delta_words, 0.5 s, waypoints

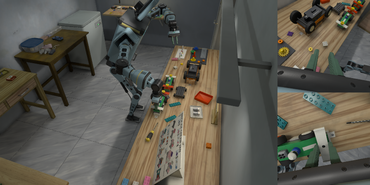R 94 1048 1071, 0 100 0, -36 0 -93, 25. L 332 909 1844, 10 72 -69, -99 1 -13, 27. Base. Camera 1127, -3 64 77, 100 4 0

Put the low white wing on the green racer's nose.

R down 14 close 11 L near 1 B501500500
